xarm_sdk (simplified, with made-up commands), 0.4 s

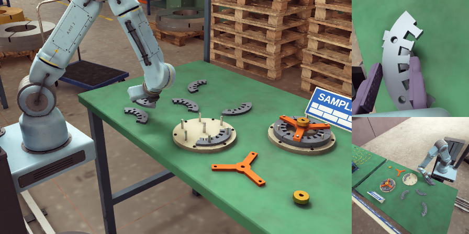R 405 -117 79, 20 71 -68, 96 -27 0, 38. Base. Camera -343 -1116 636, 59 66 -46, 74 -68 -2
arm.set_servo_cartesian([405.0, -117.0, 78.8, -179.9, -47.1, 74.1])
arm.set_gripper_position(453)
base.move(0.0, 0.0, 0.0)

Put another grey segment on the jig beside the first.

arm.set_servo_cartesian([406.9, -216.2, 83.6, -179.9, -47.1, 65.8])
arm.set_gripper_position(314)
base.move(0.1, 0.0, 0.0)
